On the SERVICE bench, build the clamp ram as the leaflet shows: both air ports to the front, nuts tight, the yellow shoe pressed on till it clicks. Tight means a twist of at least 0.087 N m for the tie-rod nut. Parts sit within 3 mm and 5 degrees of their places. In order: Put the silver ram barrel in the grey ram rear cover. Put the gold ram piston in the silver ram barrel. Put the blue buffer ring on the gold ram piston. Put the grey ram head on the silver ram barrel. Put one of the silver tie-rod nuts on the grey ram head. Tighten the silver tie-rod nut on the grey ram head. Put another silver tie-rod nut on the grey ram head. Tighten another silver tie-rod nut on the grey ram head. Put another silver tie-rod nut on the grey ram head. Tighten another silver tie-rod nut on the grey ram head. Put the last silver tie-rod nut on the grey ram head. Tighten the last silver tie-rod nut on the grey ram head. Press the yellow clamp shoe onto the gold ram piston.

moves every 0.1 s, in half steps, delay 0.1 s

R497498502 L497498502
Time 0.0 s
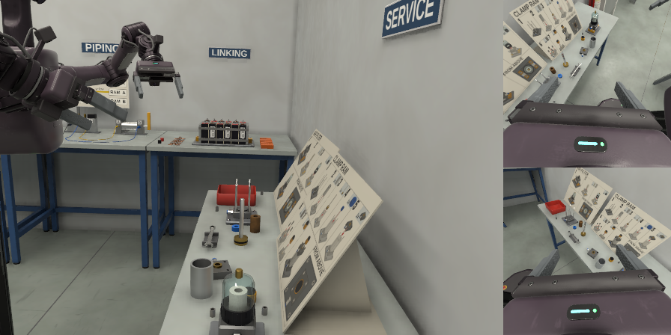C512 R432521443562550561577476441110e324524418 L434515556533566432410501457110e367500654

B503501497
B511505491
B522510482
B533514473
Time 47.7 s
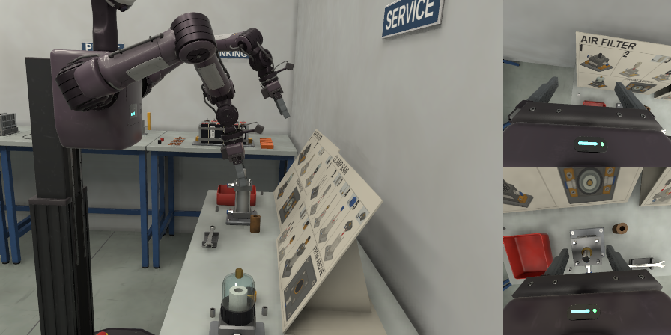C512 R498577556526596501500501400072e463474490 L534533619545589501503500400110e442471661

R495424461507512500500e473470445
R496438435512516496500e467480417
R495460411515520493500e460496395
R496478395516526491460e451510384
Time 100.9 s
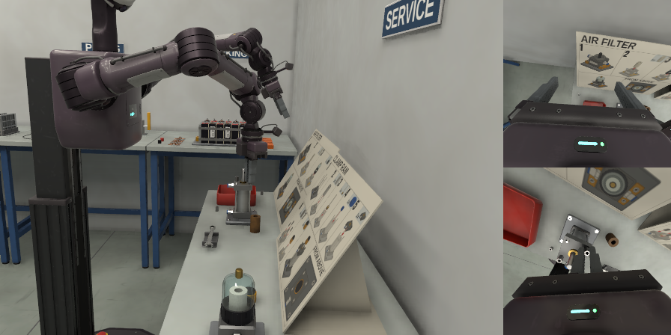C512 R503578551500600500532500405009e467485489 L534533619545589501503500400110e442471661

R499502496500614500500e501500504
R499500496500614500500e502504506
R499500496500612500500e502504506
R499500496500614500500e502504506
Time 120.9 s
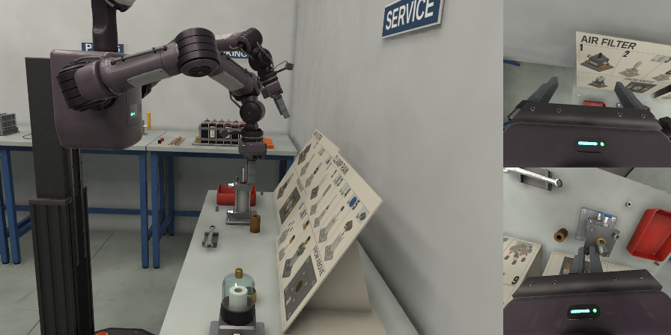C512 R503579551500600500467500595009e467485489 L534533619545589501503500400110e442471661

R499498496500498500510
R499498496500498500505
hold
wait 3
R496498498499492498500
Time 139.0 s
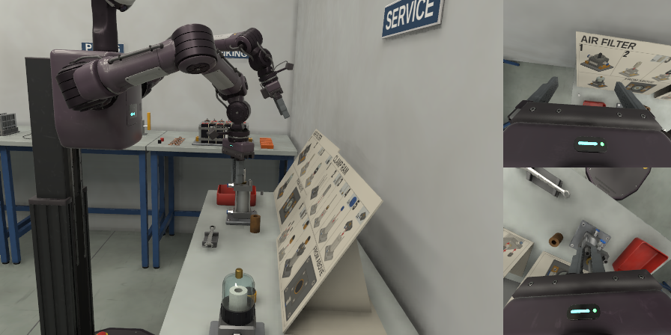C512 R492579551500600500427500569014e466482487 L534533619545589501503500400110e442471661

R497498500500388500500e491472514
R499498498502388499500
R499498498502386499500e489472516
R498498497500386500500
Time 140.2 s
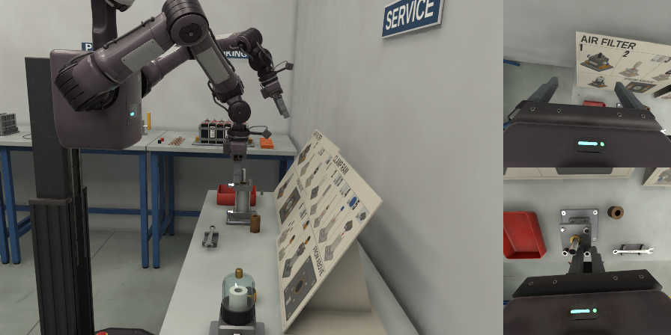C512 R492579551499600500529500404014e460467495 L534533619545589501503500400110e442471661

R498498497502388499500e500500503
R498498497502388499500e501500504
R498498497500386500500e502502503
R498500497500386500500e504506502
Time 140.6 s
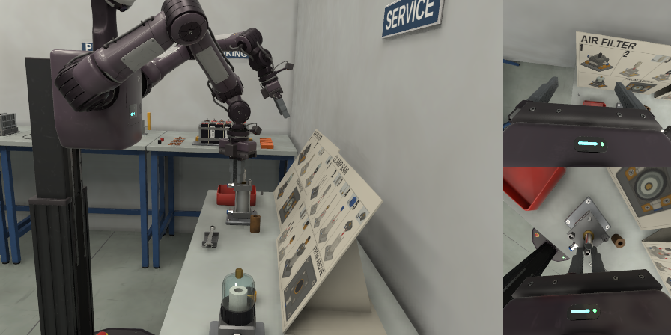C512 R492578551500600500592500460014e459466496 L534533619545589501503500400110e442471661

R499500498500388500500e502504503
R499498498502388499500e501502504
R496498498502386499500e501502504
R496498498500386500500e499498508
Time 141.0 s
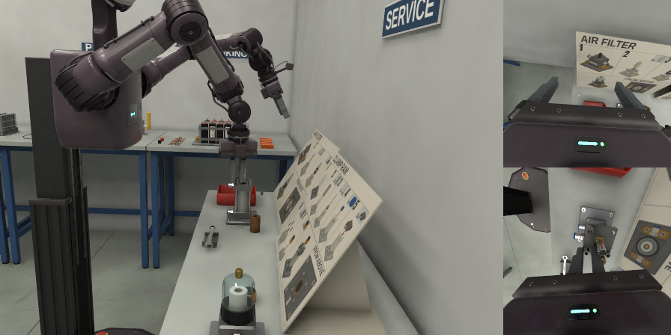C512 R492579550500600500590500544014e459466495 L534533619545589501503500400110e442471661

R496498501500394500486
R497500500500436500500
R499500498500478500500
hold
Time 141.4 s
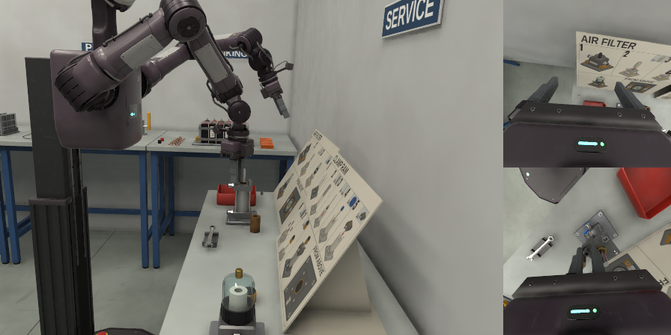C512 R492579551500600500556500583011e458464498 L534533619545589501503499400110e442471661

R498498497
hold
R499498498500508500500
R499498498500550500500
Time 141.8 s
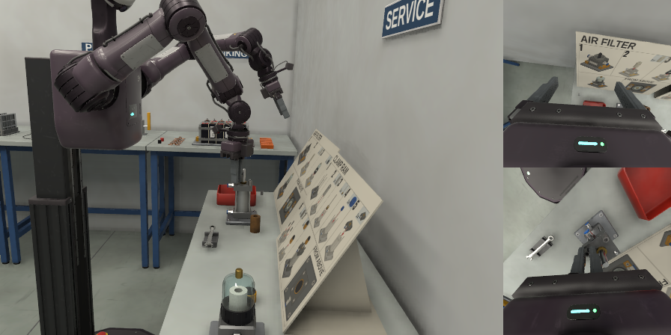C512 R492579551499600500558501581009e458464498 L534533619545589501503500400110e442471661

R499498498500592500500
R499498498500610500500
R499498498500612500500
R499498498500612500500
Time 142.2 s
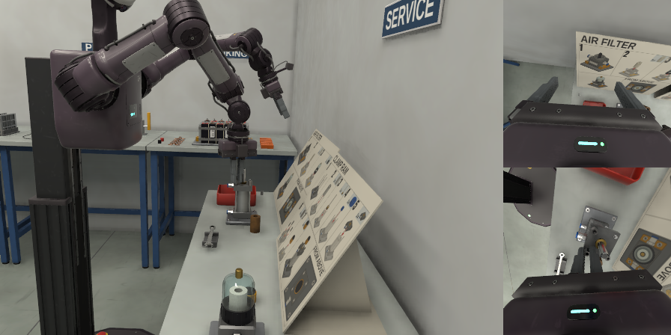C512 R492579551499600500599501517009e461471493 L534533619545589501503500400110e442471661

R499498498500614500500e513528485
R498498497500614500500
R498498497500612500500
R498498497500612500500
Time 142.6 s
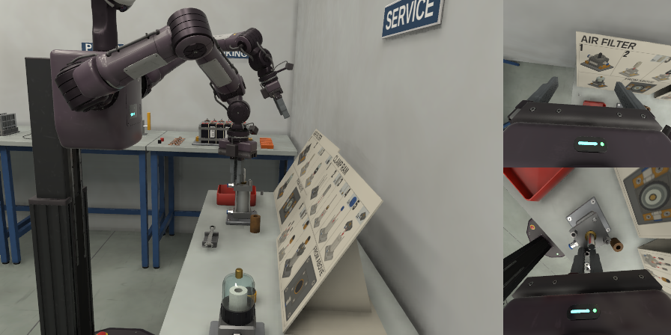C512 R492579551500600500576500435009e464477489 L534533619545589501503500400110e442471661

R498498497500614500500
R498498497500614500500e509526496
R499498498500612500500
R499498498500612500500e508522497
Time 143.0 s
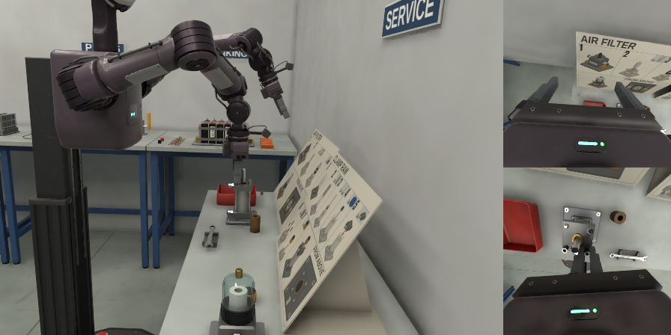C512 R492579551500600500500500400009e466483486 L534533619545589501503500400110e442471661

R499498498500614500500e502506503
R499498498500614500500e502504503
R499498498500612500500e501500504
R499498498500612500500e501500504
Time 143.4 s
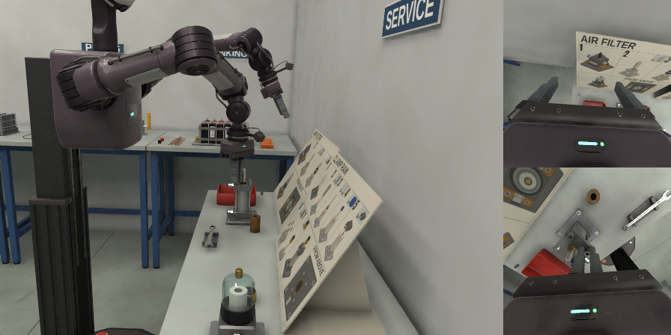C512 R492579551500600500423500436009e466484486 L534533619545589501503500400110e442471661

R499498498500612500500e501498504
R499498498500614500500e501502502
R499498498500614500500e500498503
R499498498501612502500e501502502
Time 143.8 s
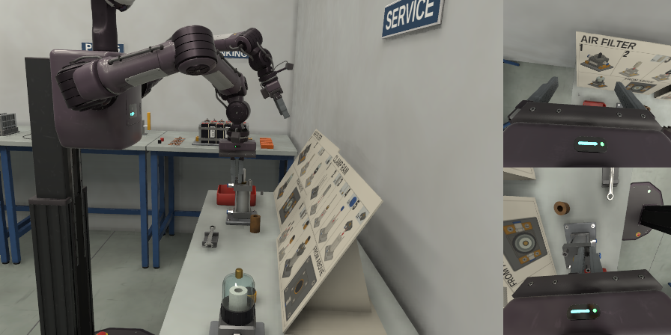C512 R492579551500600500402500519009e466484486 L534533619545589501503500400110e442471661

R499498498500612500500e500498503
R499498498500614500500
R499498498500606500510e505518496
R499498498500564500505
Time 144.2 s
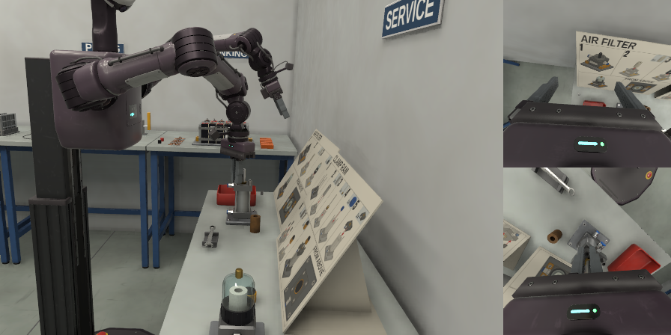C512 R492579551500600500449500586009e467486485 L534533619545589501503500400110e442471661

hold
R499498498500502500500
hold
R498498497500500500500
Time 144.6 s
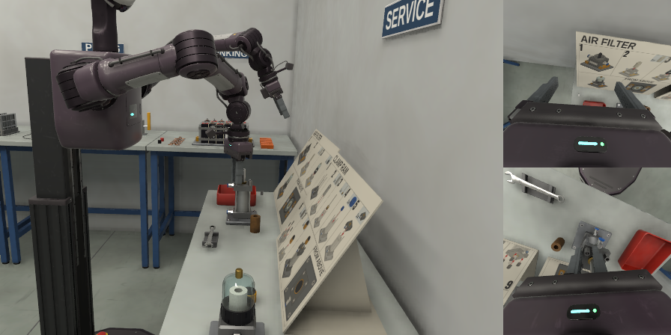C512 R492579551500600500457500590014e467486485 L534533619545589501503500400110e442471661

hold
R496498498
R497498500500492500500
R497500500500452500500
R498500497502408499500e496482508
